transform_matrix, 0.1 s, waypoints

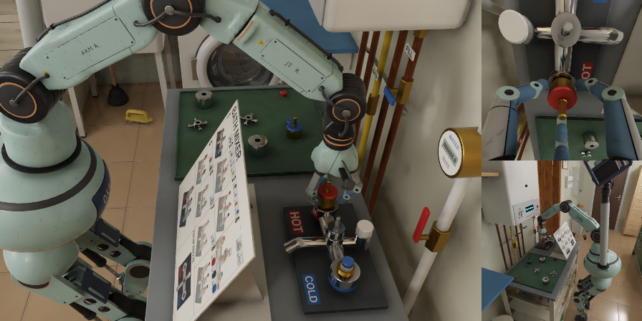R 583 -119 105, -1 0 -100, -90 44 1, 49, tips 0 -33 147, 28 17 147, -28 16 147. Base. Camera 349 -807 827, 4 75 -66, 100 -6 0
matrix: -0.440 -0.898 -0.006 0.583 -0.898 0.440 0.001 -0.119 0.002 0.006 -1.000 0.105; gripper: 0.049; thumb: 0.000 -0.033 0.147; index: 0.028 0.017 0.147; middle: -0.028 0.016 0.147
base: 0.000 0.000 0.000

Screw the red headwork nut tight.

matrix: -0.498 -0.867 -0.006 0.583 -0.867 0.498 0.001 -0.119 0.002 0.006 -1.000 0.105; gripper: 0.027; thumb: 0.000 -0.027 0.147; index: 0.023 0.014 0.147; middle: -0.023 0.013 0.147
base: -0.001 0.000 0.000
